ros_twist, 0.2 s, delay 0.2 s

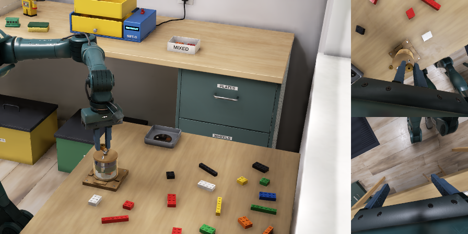R 341 -239 165, 0 0 -100, 0 100 0, 110. L 540 132 140, 0 1 -100, -63 -78 -1, 21. Base. Camera 1274 -1007 946, -36 81 -46, 90 43 5

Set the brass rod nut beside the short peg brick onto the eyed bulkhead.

right_twist: {linear: {x: 0.000, y: 0.000, z: 0.000}, angular: {x: 0.00, y: 0.00, z: 0.00}}
right_gripper: {position: 0.110}
left_twist: {linear: {x: -0.001, y: -0.002, z: -0.020}, angular: {x: 0.00, y: 0.00, z: 0.00}}
left_gripper: {position: 0.000}
cmd_vel: {linear: {x: 0.000, y: 0.000}, angular: {z: 0.00}}
